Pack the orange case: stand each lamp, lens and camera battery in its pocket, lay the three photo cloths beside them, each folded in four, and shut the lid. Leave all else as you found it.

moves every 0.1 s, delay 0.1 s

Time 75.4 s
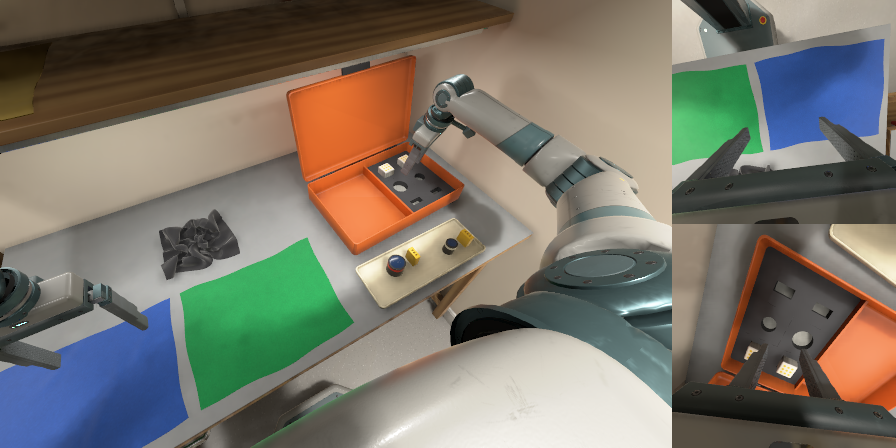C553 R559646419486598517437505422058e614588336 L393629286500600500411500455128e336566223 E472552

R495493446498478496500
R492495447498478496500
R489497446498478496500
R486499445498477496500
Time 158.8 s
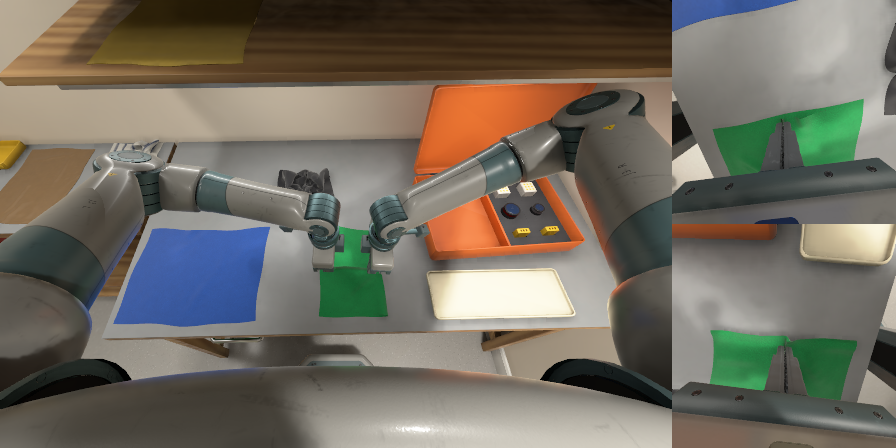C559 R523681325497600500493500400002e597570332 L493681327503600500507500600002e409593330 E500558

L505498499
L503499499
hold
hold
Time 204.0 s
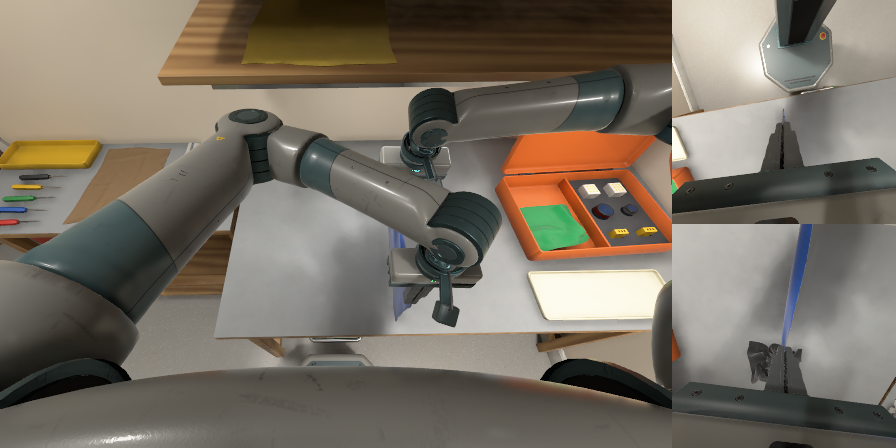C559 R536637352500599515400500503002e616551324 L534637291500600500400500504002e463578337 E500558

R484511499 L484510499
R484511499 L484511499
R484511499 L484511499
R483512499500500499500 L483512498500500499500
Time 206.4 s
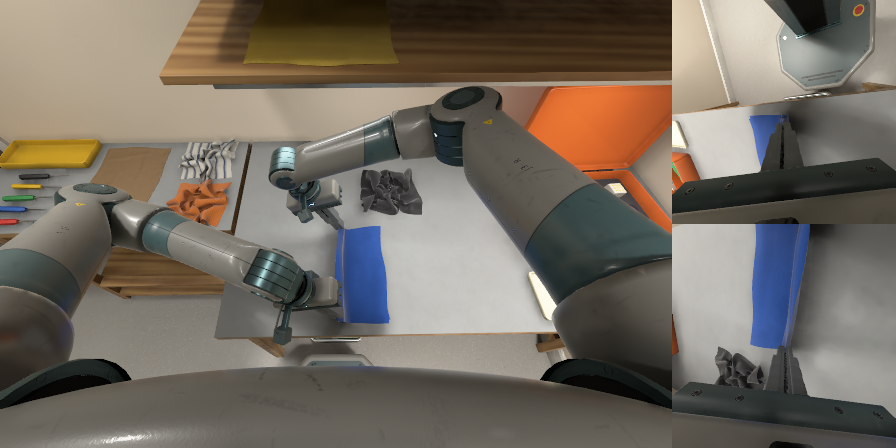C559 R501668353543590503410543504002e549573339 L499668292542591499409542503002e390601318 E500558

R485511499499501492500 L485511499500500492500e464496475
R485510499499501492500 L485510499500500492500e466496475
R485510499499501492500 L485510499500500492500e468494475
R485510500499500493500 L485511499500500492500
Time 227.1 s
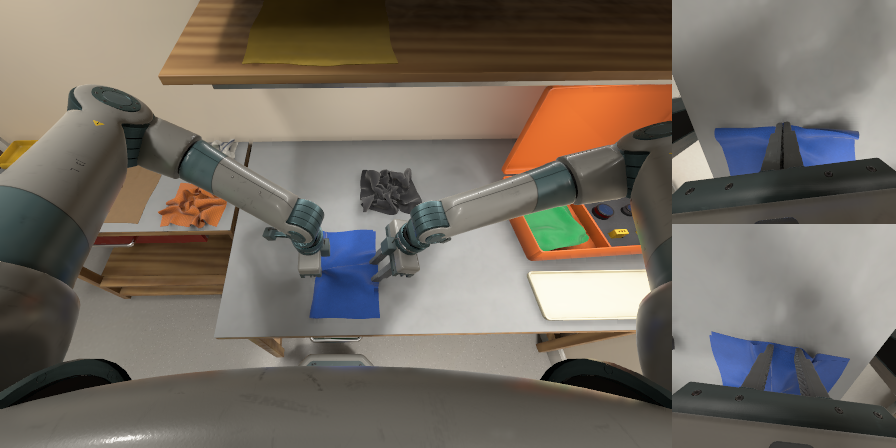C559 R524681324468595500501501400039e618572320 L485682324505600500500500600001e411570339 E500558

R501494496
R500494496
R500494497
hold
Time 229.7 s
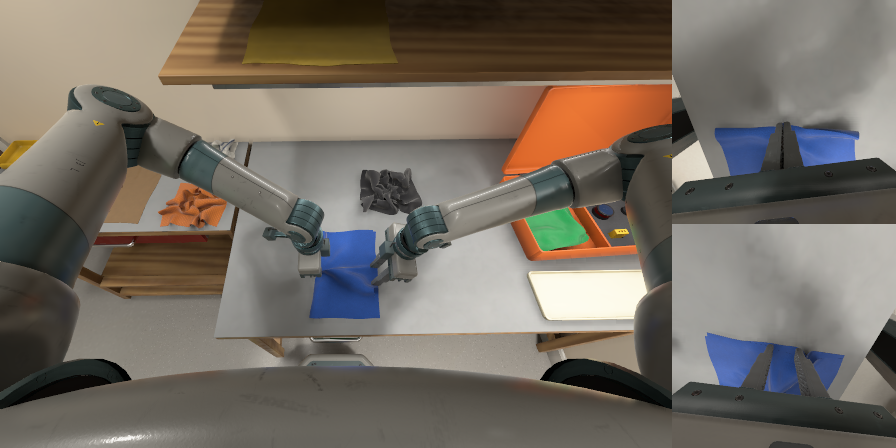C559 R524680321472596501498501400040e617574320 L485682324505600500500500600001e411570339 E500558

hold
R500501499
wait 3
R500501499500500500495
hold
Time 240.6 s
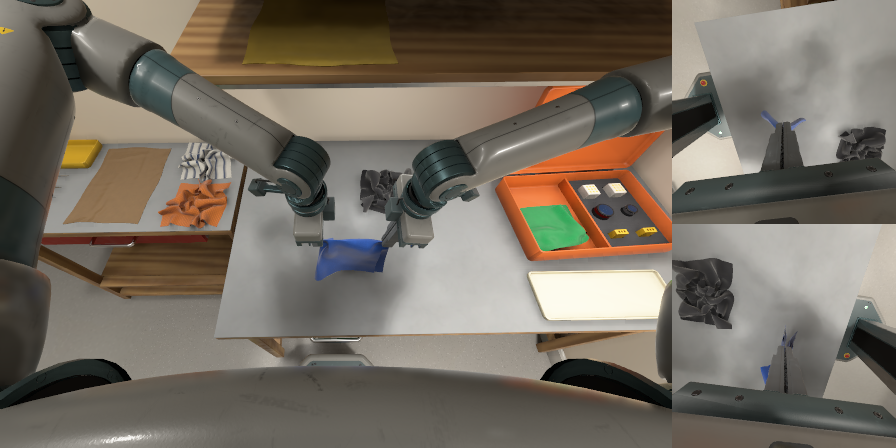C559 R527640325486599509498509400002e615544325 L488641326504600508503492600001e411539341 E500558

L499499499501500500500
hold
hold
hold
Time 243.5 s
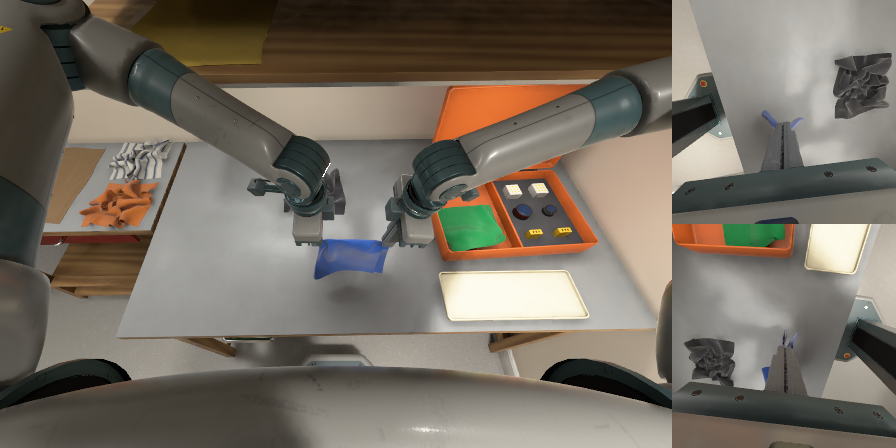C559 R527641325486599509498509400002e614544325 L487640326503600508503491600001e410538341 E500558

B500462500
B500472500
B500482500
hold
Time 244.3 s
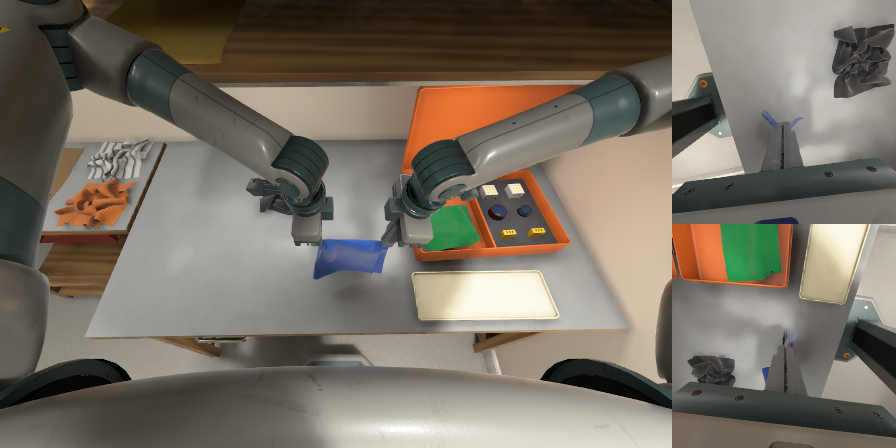C559 R527640325487599509498509400002e615544325 L487641326504600508503491600001e411538341 E500558

hold
hold
R501497500501500500500 L502497500501500500500
R505494502502500499500 L505494501502500500500
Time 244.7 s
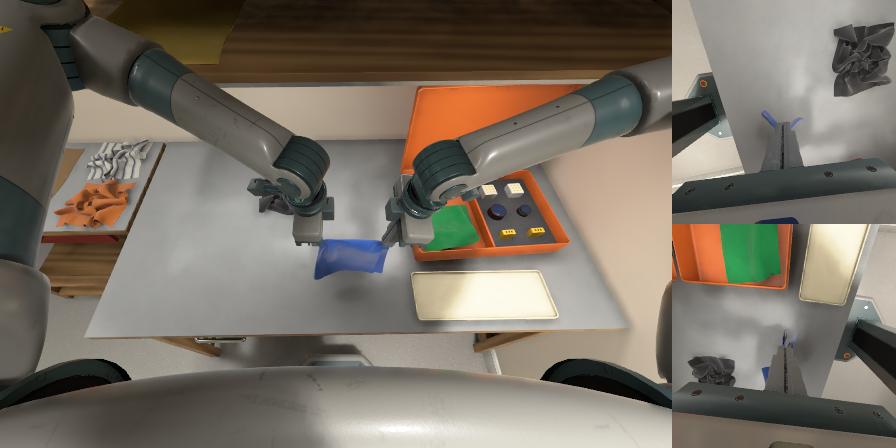C559 R527641325486599509498509400002e615544325 L487641326503600508503491600001e411538341 E500558

R511489504503499499500 L512489503504499500500
R518485507505499499500 L518485505505499500500
R523482509506499499500 L523482506506498500500
R526480511507499499500 L527480507507498500500
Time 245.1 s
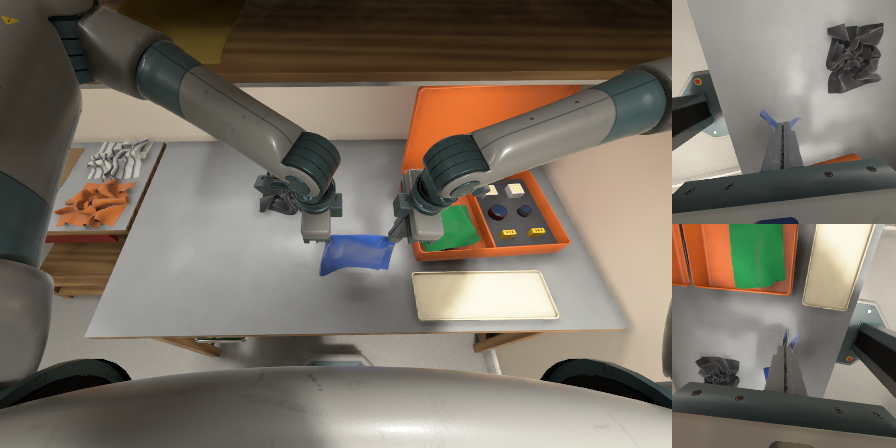C559 R532637327487598513499513401002e619541322 L492637328503599513502487599001e415536342 E500558

R528481512507498499500 L529482509508498500500
R530484512506499499500 L531484510507499499500
R534490514506499499500 L534490512506499500500
R536494514506499499500 L536494513506499500500
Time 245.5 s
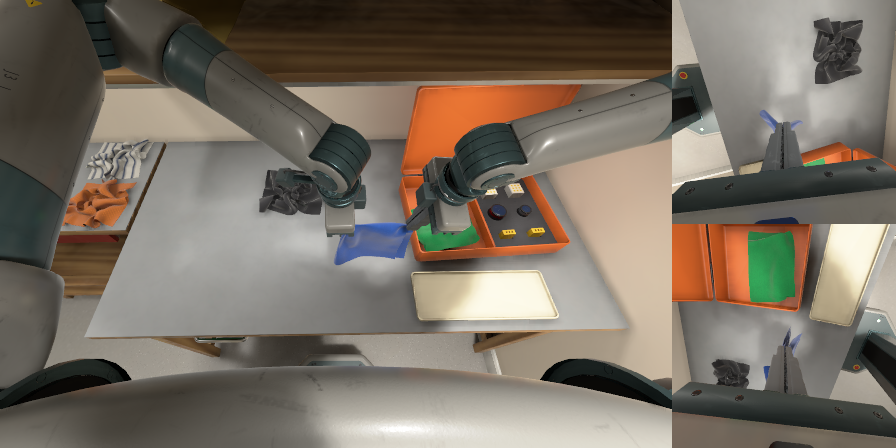C559 R540631331487597520501520402002e628537314 L501632330503598520500480598001e425532343 E500558

R537497515506499500500e533498465 L538497514506499500500e539498502
R538498515506499500500 L538498514506499500500
R538499515505499500500 L538498514506499500500
R538498516505500500500 L538499514506499499500
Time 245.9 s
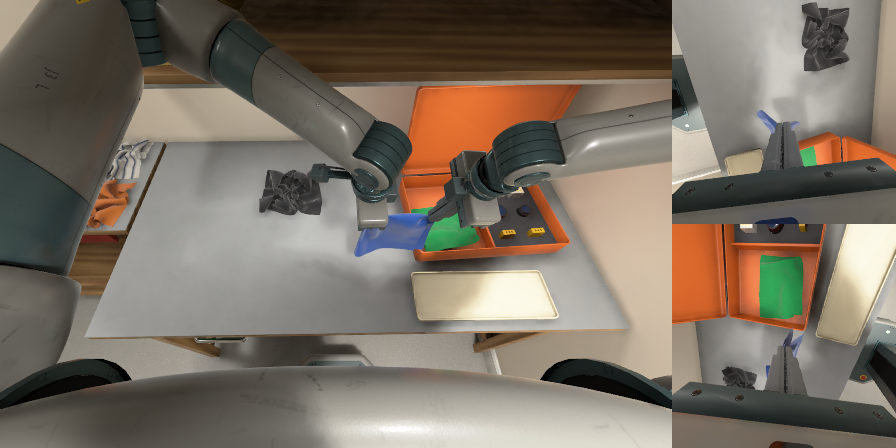C559 R555630336487595527502527404002e639537302 L515630336502596527499473596001e439532344 E500558

R538499516505500500500 L538499514505500499500
R538499516506500500500 L537499514505500499500
R538499516506499499500 L538498514505499500500
R538499515506499500500 L538498514506499500500e537502494
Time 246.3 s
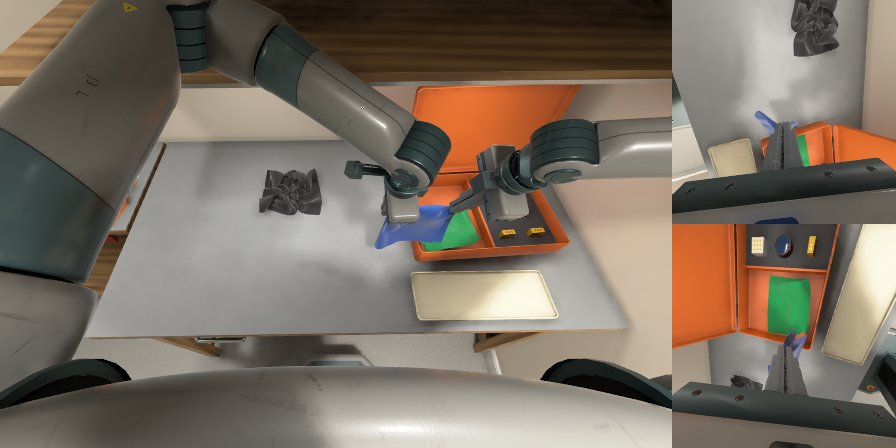C559 R568630342487594532502533406002e649538288 L529630341502595532498468595001e451533343 E500558

R539498515505499500500 L538498514506499500500e537503493
R538498515505499500500e517512465 L538499514506499500500e536505492
R538498516505500500500 L538499514506499500500e536506491
R538499516506500499500 L538499515506499500500e535507490
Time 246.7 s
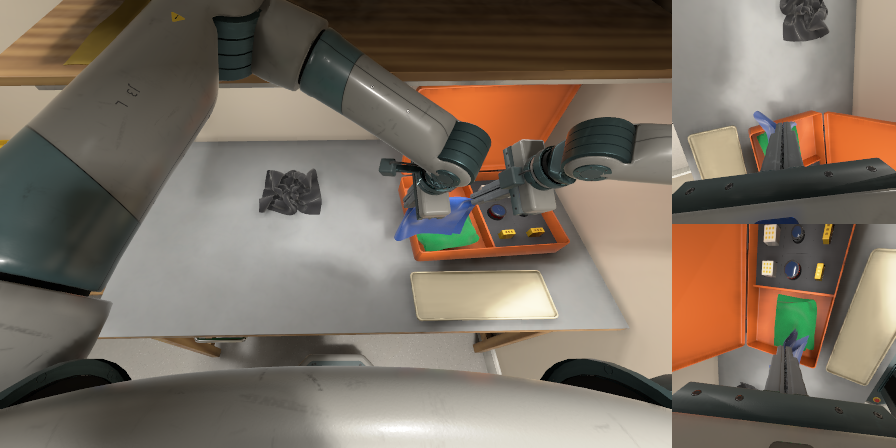C559 R580630347486592537503538407002e655541275 L541630345502593537497463593001e464534340 E500558

R537499516506499500500 L537499515506500499500e535507489
R535499516506499500500 L534499516505500499500
R529501519505500500500 L528500518505500499500
R521502523505500500500 L521502522506500500500e518517494
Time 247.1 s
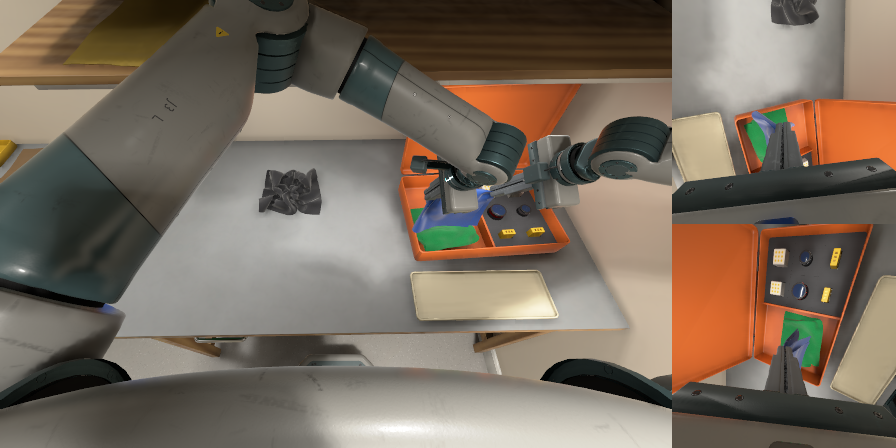C559 R593630353485589542504543410002e658544265 L554630351501590543496457590001e476536337 E500558

R511505527505500500500 L512505526506500500500e508523498
R504506529506500500500 L504507529506500500500e503523500
R499508531506500499500 L499508531506500500500e502517500
R498508531506500500500 L497508532506500500500
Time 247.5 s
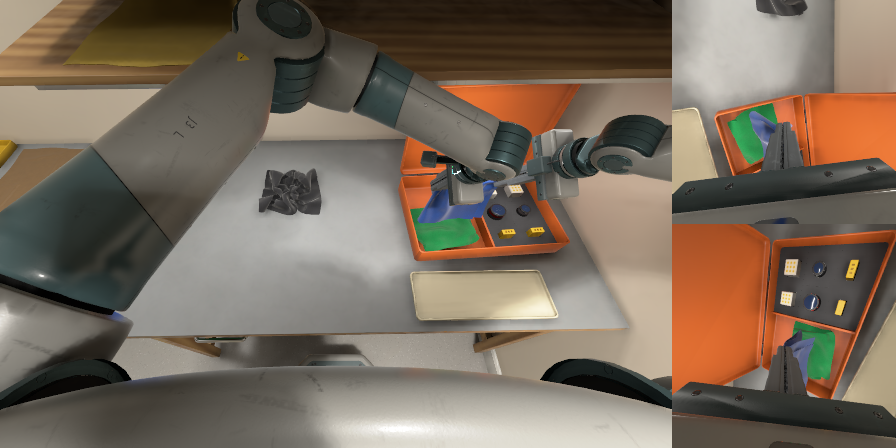C559 R599632363485586548504549413002e658545266 L560632361501587549496451587001e480542335 E500558

R497508531505500500500 L497508530505500500500
R497508529504500500500 L497509529504500500500
R497510528503500500500 L497510528503500500500e496526501
R497511526 L497512527
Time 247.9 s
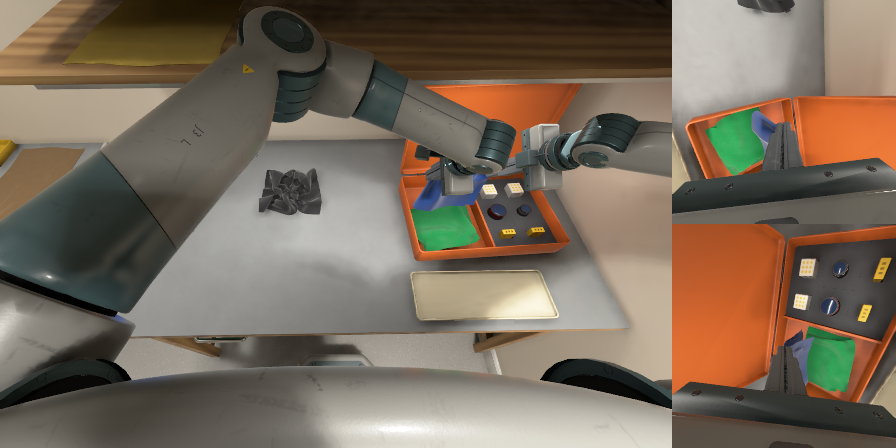C559 R599636374485584552505553416002e655545274 L559636372501585553496447585001e480546335 E500558

R497512525502500500500 L496513525
R497512523 L496513523
R497513522e487502526 L497513522
R498513522e486501527 L497513522
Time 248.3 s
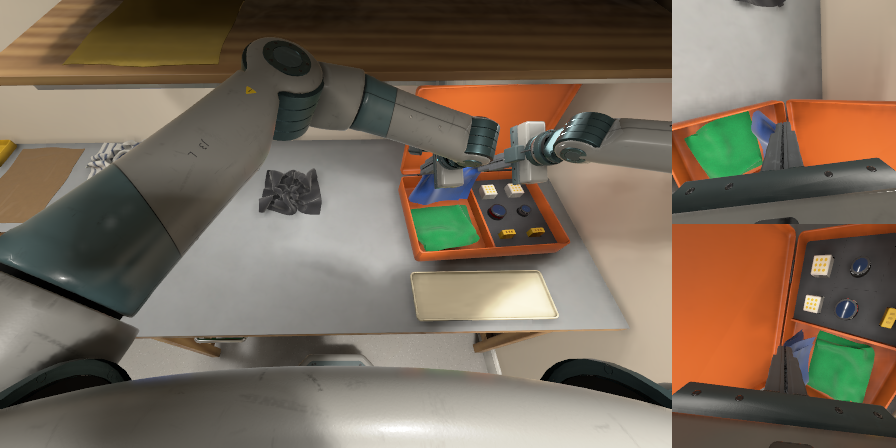C559 R598641383485583553504555416002e652547282 L559641380501584554496446584001e479554336 E500558

R498512521e486502525 L497512521
R498510519 L497511519
R498507515 L498507514
R498504510 L498504509
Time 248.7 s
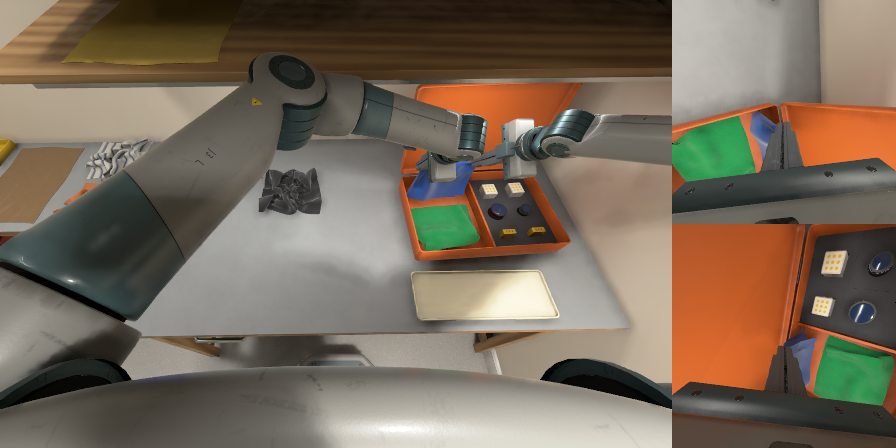C559 R598645390485583554505555416002e648547290 L559645388501584554496446584001e479558335 E500558

R499502504 L499502504501500500500
hold
hold
hold
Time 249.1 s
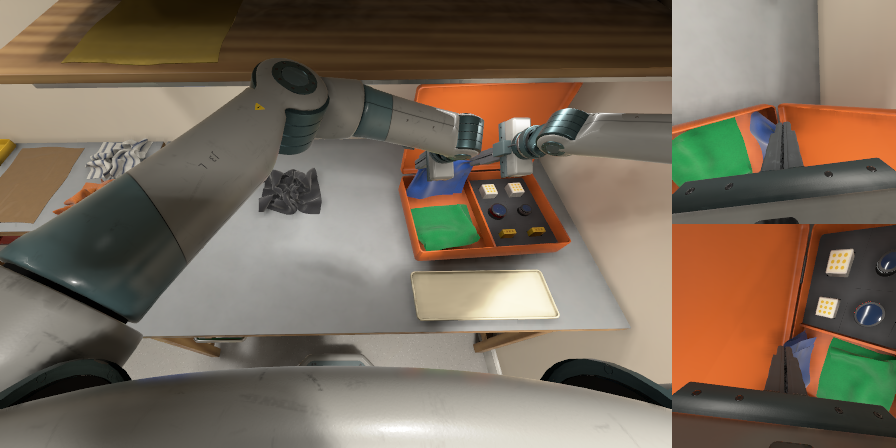C559 R598646392485583554504555417002e646547292 L559646390501584554496446584001e480559334 E500558

hold
hold
R498498499 L498498499
hold
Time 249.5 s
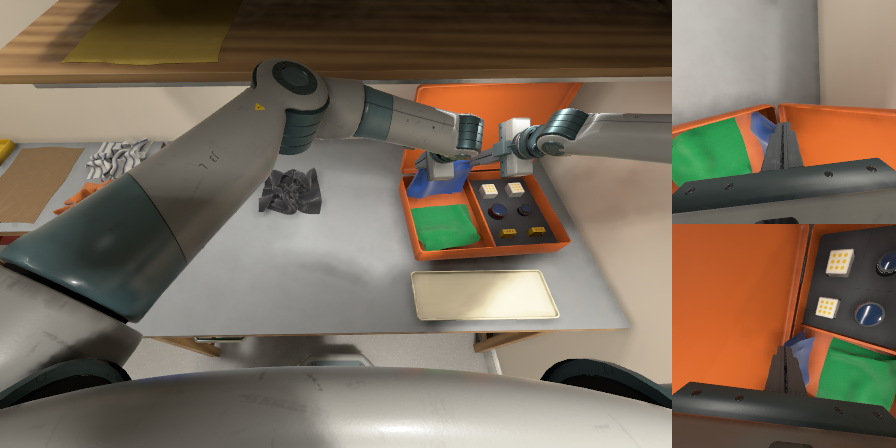C559 R598646392485583554504555417002e646547292 L559646390501584554496446584001e480559334 E500558

hold
hold
hold
hold
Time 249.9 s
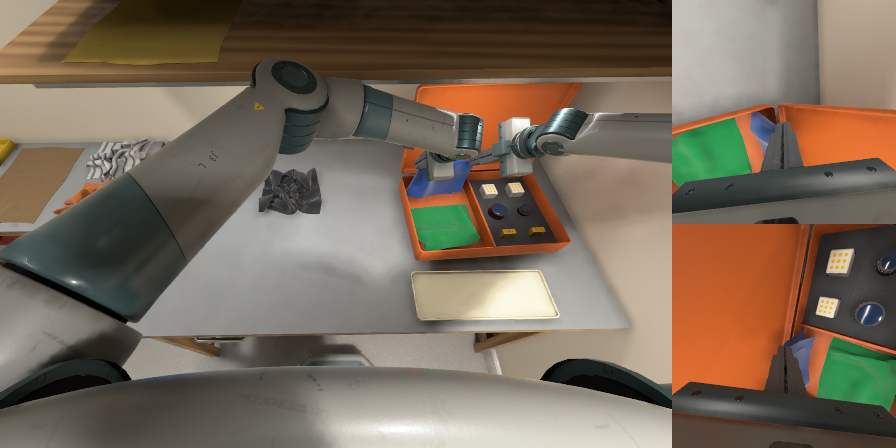C559 R598646392485583554504555417002e646547292 L558646390501584554496446584001e480559334 E500558

hold
hold
hold
R499500498499500500500 L499500497
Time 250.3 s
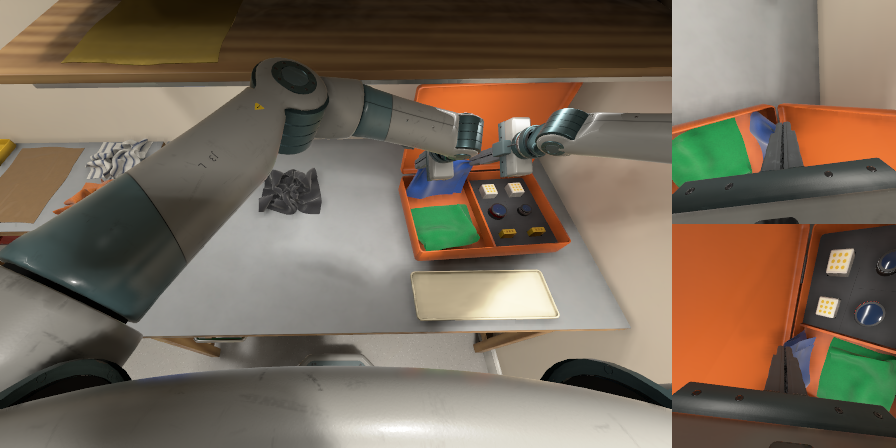C559 R598646392485583554504555417002e646547292 L558646390501584554496446584001e480559334 E500558

R499502496 L499502496
R499505494499500500500 L499505494499500500500
R499508492498500500500 L499508492498500499500
R500510489 L499509489498500499500
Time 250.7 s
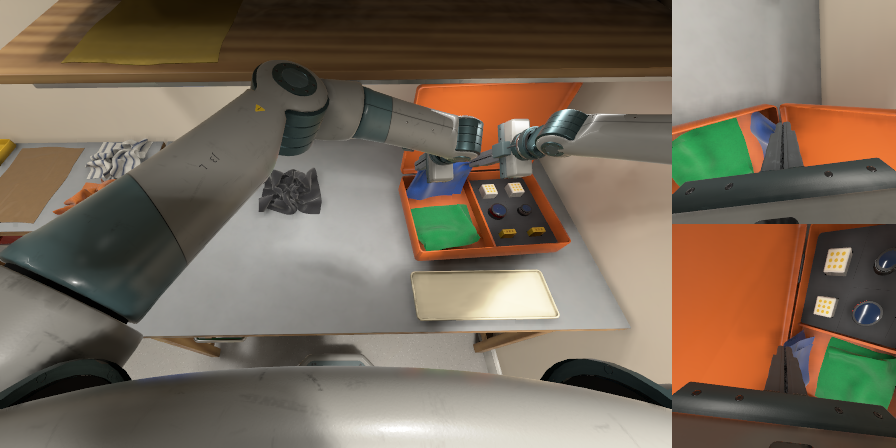C559 R598647392485584553504554416002e646547292 L558647389501584554496446584001e480560334 E500558

R500510487498500499500 L499510487498500499500
R500509483498500499500 L500509483498500500500e504504497
R500507480498500499500 L500507480498500500500
R500506477498500500500 L500505478498500500500
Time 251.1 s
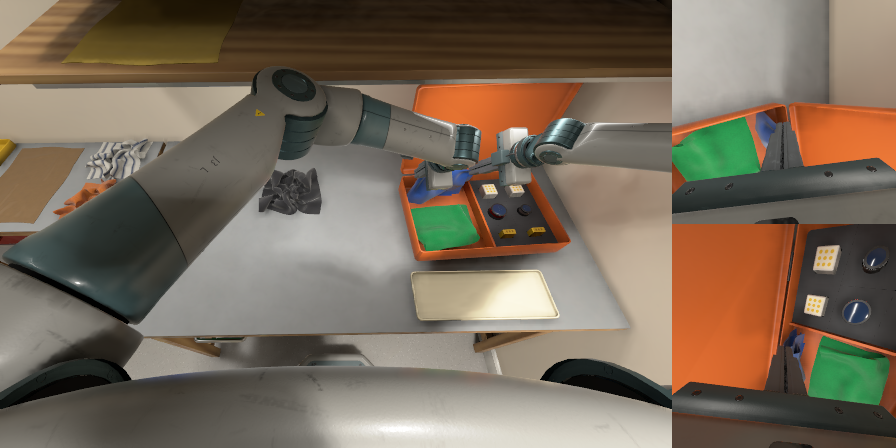C559 R598651387485585550505552414002e647549291 L559651385501586552496448586001e479562334 E500558

R500505476498500500500 L500505476498500500500
R501504477498500500500 L500505477498500500500
R500505478 L500506477
R500507478499500500500 L500507479e502513497
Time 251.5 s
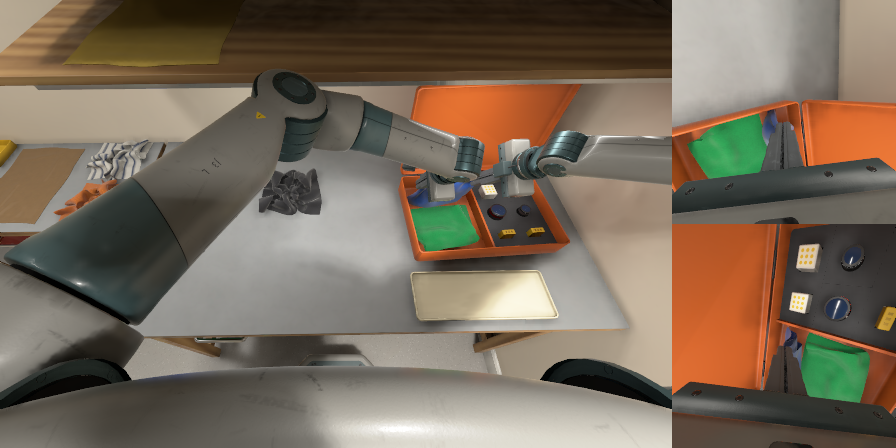C559 R598653380485586549505550413002e649550287 L559653378501587550496450587001e479563334 E500558

R500509479 L500509479e499517497
R500510480 L500510480e501519496
R500512480 L500512480
R501512481 L500512481
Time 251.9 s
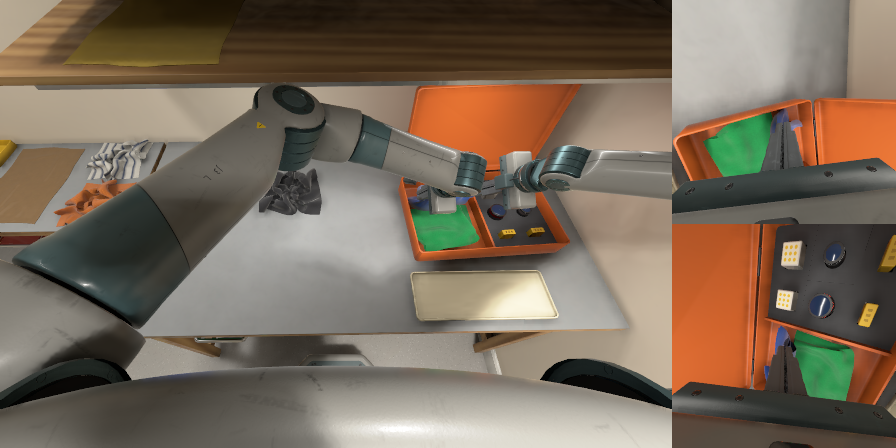C559 R599657373485587548504549413002e651552283 L559657370501587549496451587001e479567334 E500558

R500513481501500500500 L500513481
R500513482 L500513482
R500513482 L500513482501500500500e504517494
R500512482501500500500 L500513482e502523493
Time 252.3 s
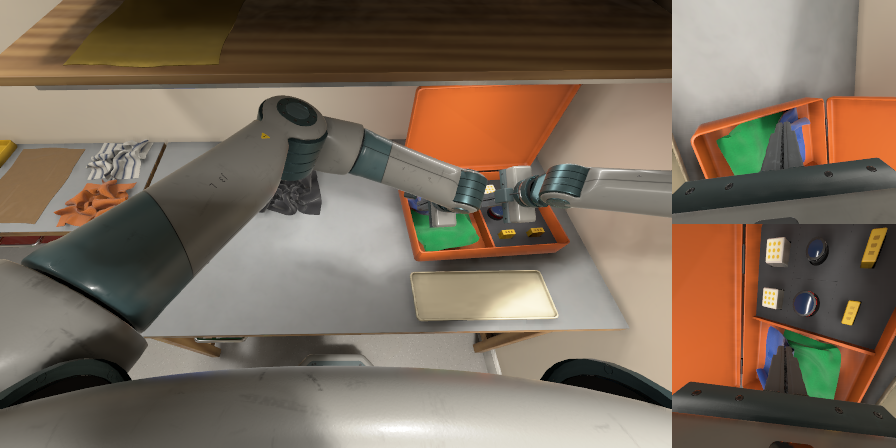C559 R599662366485586549504550413002e653555280 L560662364501587549496451587001e479571333 E500558

R500512483 L500512483e502522493
R500512484501500500500 L500512484501500500500
R500511485501500500500 L500511486502500500500
R500511486502500500500 L500511486
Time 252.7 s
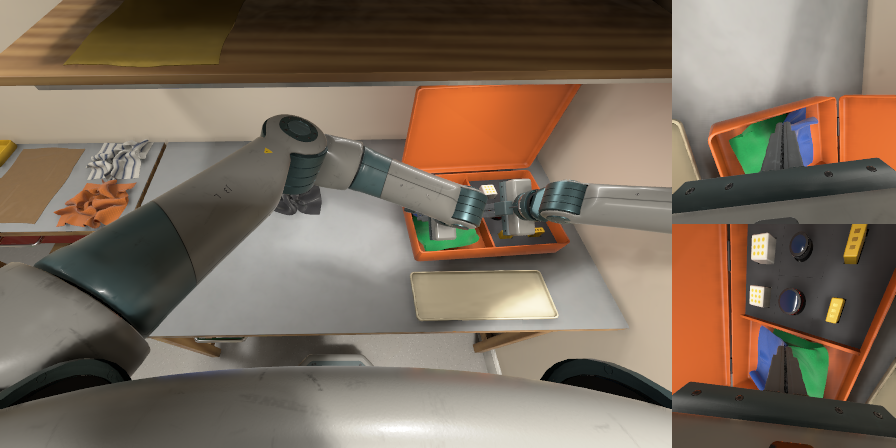C559 R599667361485586549504550414002e654558276 L560667359501586550496450586001e479578331 E500558

R500510487 L500510486502500500500e503516493
R500510487 L500510486e502520492
R500510487501500500500 L500510487e501521491
R500509488502500500500 L500509489502500500500
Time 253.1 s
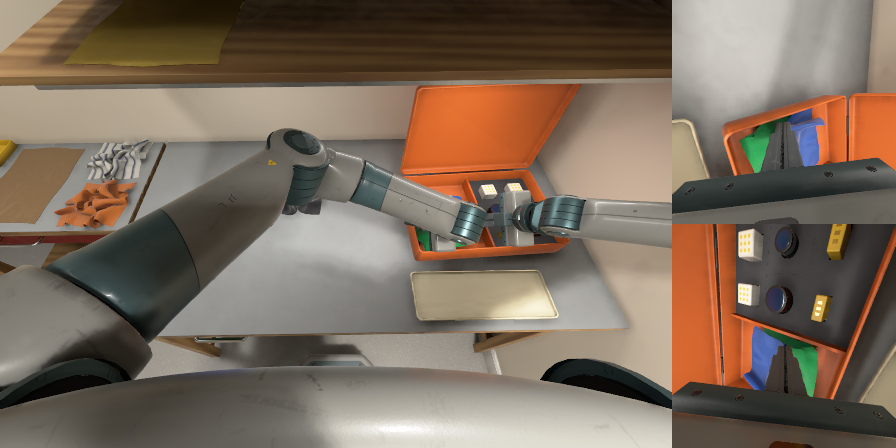C559 R599670357485585550504552414002e655561274 L560670355501586552496448586001e480582329 E500558

R500509489 L499509490
R500507491 L499507491
R500504494 L500504493
R499501496
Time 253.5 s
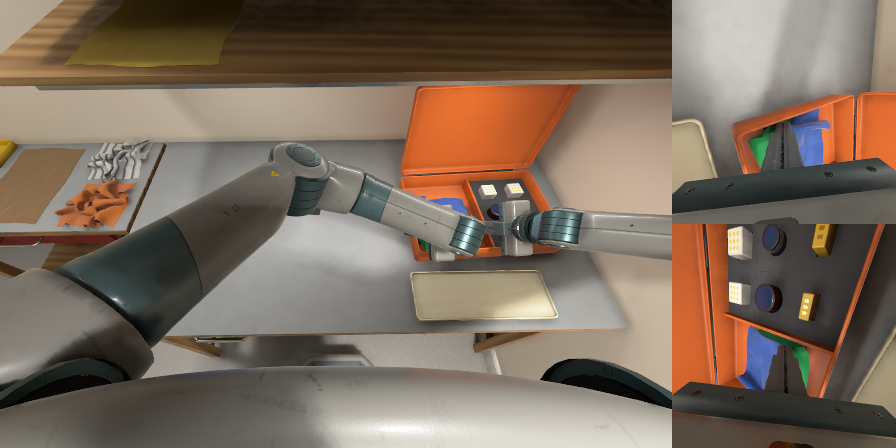C559 R600674354485584552504553415002e655563271 L560674351501585553496447585001e480587327 E500558

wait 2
R499499499
L499499499
hold
R499499499500500500516 L499499499500500500516
hold
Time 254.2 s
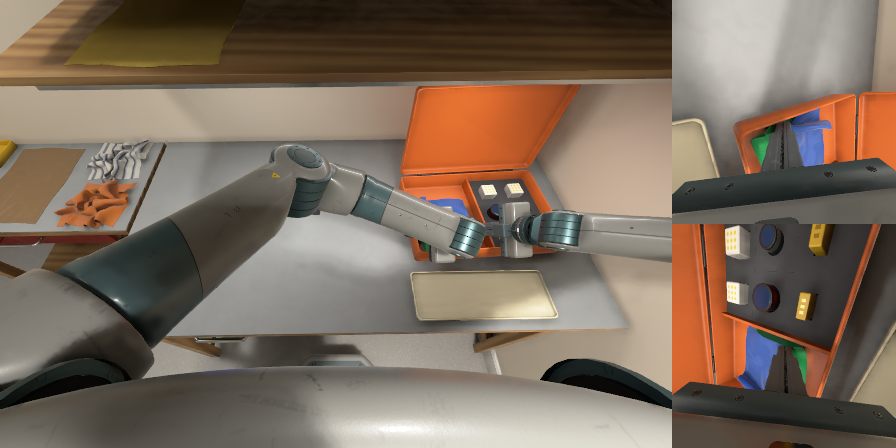C559 R600675353485584552504553415002e655563271 L560675351501585553496447585001e480588326 E500558

hold
hold
L499499499
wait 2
R499498499 L499498498
R499496497 L499497497
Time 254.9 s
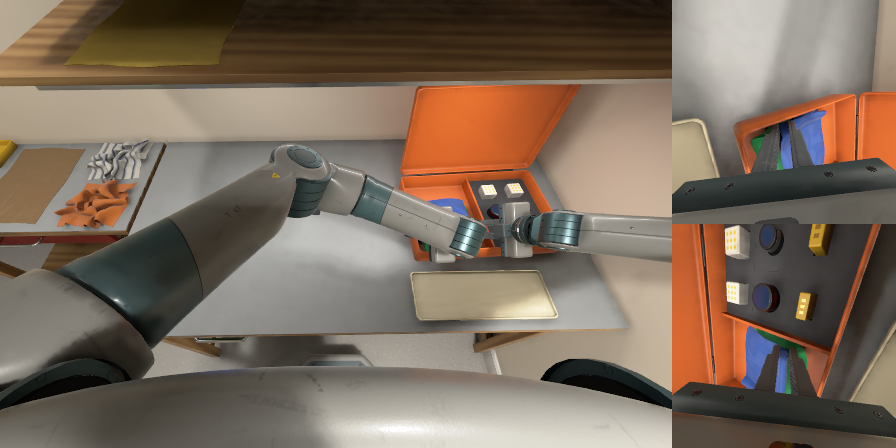C559 R600675353485584552504553415018e655563271 L560675351501585553496447585017e480588326 E500558

R500494495 L499494495
R501492493 L499492494
R501489492 L499489492
R501488492 L499487492
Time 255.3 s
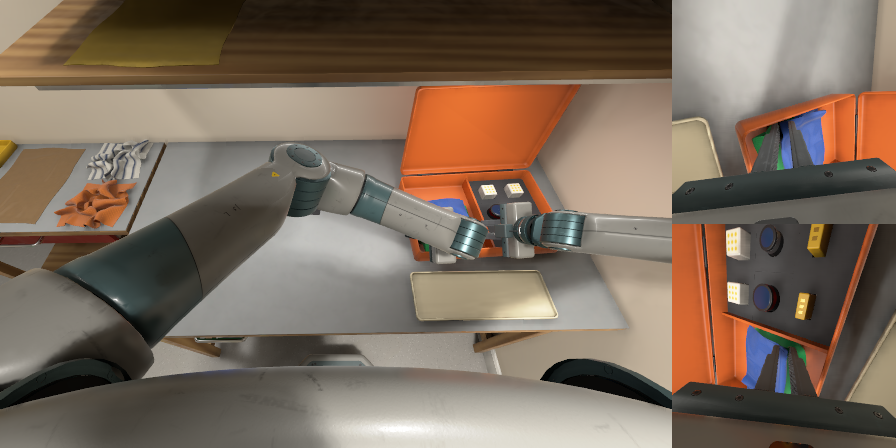C559 R600673352485584552504553415018e656563270 L560673350501585553496447585017e480587327 E500558

R501486492 L499485492
R500484493 L499484494
R500481495 L498481495
R500479497 L499479497
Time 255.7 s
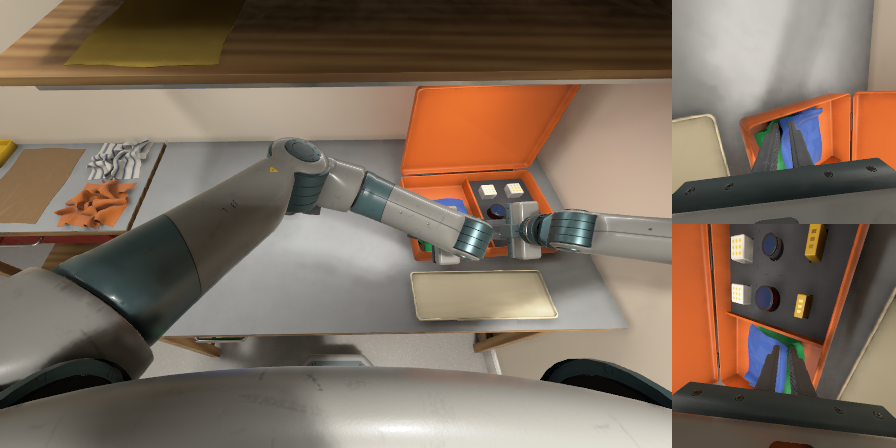C559 R600670350485584552504553415018e657560266 L560670348501585553496447585017e480585328 E500558

R500479498 L499479498
R500480499 L499480499
R499484499 L499485499
R499488500 L499489499
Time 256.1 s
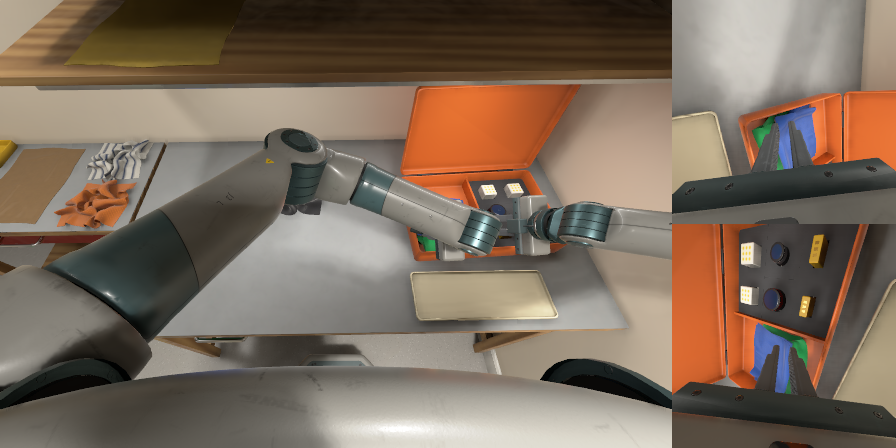C559 R601662349485584552504553415018e659557263 L560662347501585553496447585017e479582329 E500558

hold
L499496500
hold
hold
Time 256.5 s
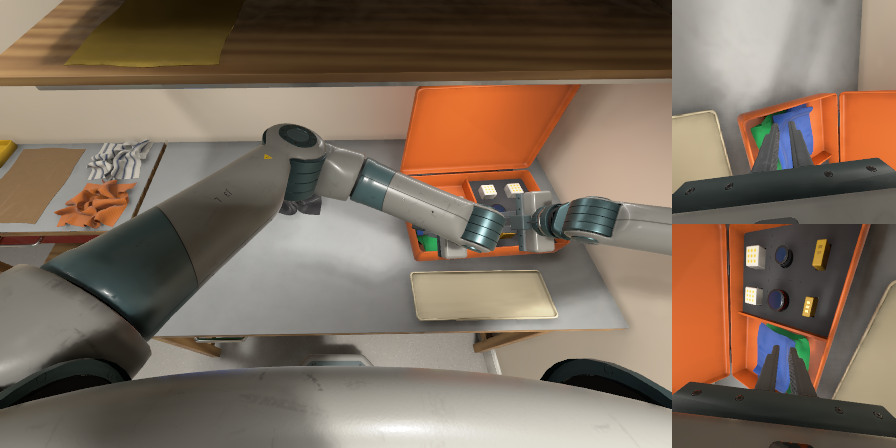C559 R601660349485584552504553415018e659556262 L560660347501585553496447585017e479581330 E500558

hold
B500501500
B500508500
B500522500
B500537500
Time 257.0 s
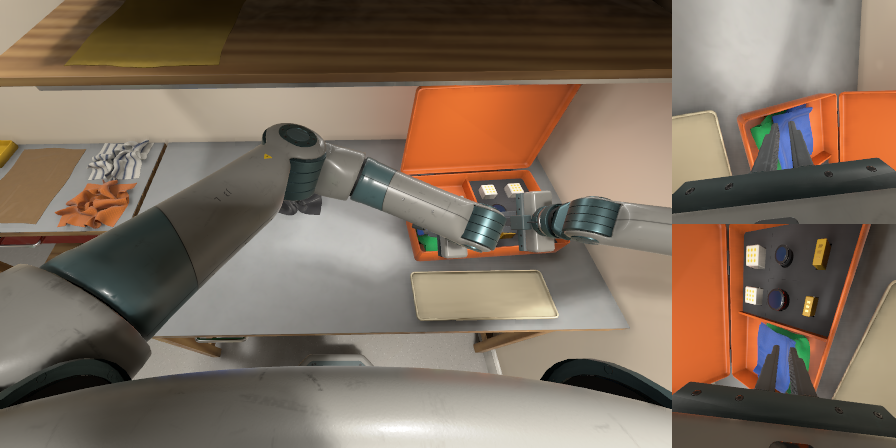C559 R600660349485584552504553415018e658556262 L560660347501585553496447585017e478580330 E500558

R493496499 B500549500
L494498499 B500555500
B500556500
B500552501
